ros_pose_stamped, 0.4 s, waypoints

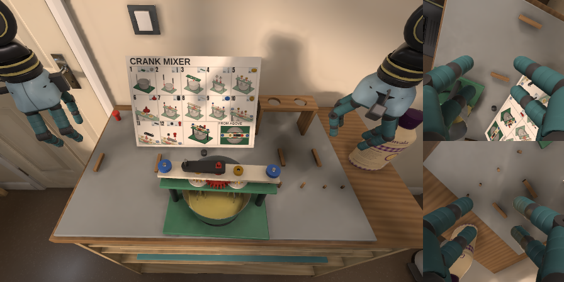R 419 -299 1114, 1 0 -100, 64 77 1, 40, tips 19 -28 131, 19 28 132, -19 28 131, -19 -28 131. L 423 310 1117, 0 0 -100, 92 38 0, 40, tips 19 28 131, 19 -28 131, -19 -28 131, -19 28 131. Base. Head 0 50. Camera 129 1 1431, 64 0 -77, 0 -100 0
right_pose: {position: {x: 0.4189, y: -0.2991, z: 1.1139}, orientation: {x: 0.341, y: 0.940, z: 0.002, w: 0.003}}
right_gripper: {position: 0.0401}
right_thumb: {thumb_x: 0.0185, thumb_y: -0.0284, thumb_z: 0.1311}
right_index: {index_x: 0.0186, index_y: 0.0279, index_z: 0.1315}
right_middle: {middle_x: -0.0186, middle_y: 0.0279, middle_z: 0.1313}
right_ring: {ring_x: -0.0186, ring_y: -0.0277, ring_z: 0.1312}
left_pose: {position: {x: 0.4233, y: 0.3101, z: 1.1169}, orientation: {x: -0.556, y: -0.831, z: -0.001, w: 0.003}}
left_gripper: {position: 0.0399}
left_thumb: {thumb_x: 0.0186, thumb_y: 0.0280, thumb_z: 0.1307}
left_index: {index_x: 0.0186, index_y: -0.0281, index_z: 0.1308}
left_middle: {middle_x: -0.0186, middle_y: -0.0283, middle_z: 0.1308}
left_ring: {ring_x: -0.0186, ring_y: 0.0278, ring_z: 0.1309}
base: {forward: 0.0000, left: 0.0000, turn_left: 0.000}
head: {pan: 0.002, tilt: 0.873}

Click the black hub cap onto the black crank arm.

right_pose: {position: {x: 0.4199, y: -0.2999, z: 1.1133}, orientation: {x: 0.341, y: 0.940, z: 0.003, w: 0.002}}
right_gripper: {position: 0.0403}
right_thumb: {thumb_x: 0.0185, thumb_y: -0.0288, thumb_z: 0.1311}
right_index: {index_x: 0.0186, index_y: 0.0276, index_z: 0.1315}
right_middle: {middle_x: -0.0186, middle_y: 0.0286, middle_z: 0.1312}
right_ring: {ring_x: -0.0186, ring_y: -0.0279, ring_z: 0.1311}
left_pose: {position: {x: 0.4570, y: 0.2307, z: 1.0703}, orientation: {x: -0.443, y: -0.896, z: -0.008, w: 0.021}}
left_gripper: {position: 0.0415}
left_thumb: {thumb_x: 0.0186, thumb_y: 0.0288, thumb_z: 0.1307}
left_index: {index_x: 0.0186, index_y: -0.0290, index_z: 0.1304}
left_middle: {middle_x: -0.0186, middle_y: -0.0295, middle_z: 0.1304}
left_ring: {ring_x: -0.0186, ring_y: 0.0287, ring_z: 0.1309}
